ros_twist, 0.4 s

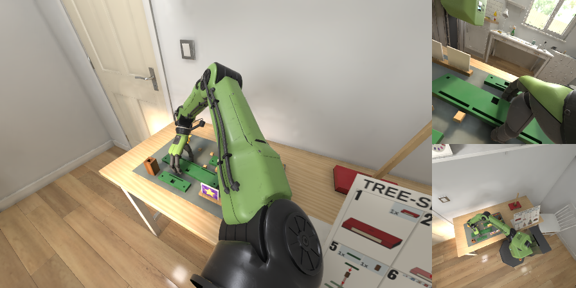R 430 -393 26, -23 3 -97, 4 100 2, 70, tips 15 4 124, 24 89 125, 6 89 126, -10 40 66. Base. Head -60 39. Camera 92 -75 501, 39 -68 -63, -87 -50 0

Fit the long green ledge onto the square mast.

twist: {linear: {x: 0.000, y: -0.001, z: 0.000}, angular: {x: 0.00, y: 0.00, z: 0.00}}
gripper: {position: 0.061}
thumb: {thumb_x: 0.000, thumb_y: 0.011, thumb_z: 0.000}
index: {index_x: 0.000, index_y: -0.012, index_z: 0.000}
middle: {middle_x: 0.000, middle_y: -0.011, middle_z: 0.000}
ring: {ring_x: 0.000, ring_y: 0.000, ring_z: 0.000}
cmd_vel: {linear: {x: 0.000, y: 0.000}, angular: {z: 0.000}}
head: {pan: 0.00, tilt: 0.00}
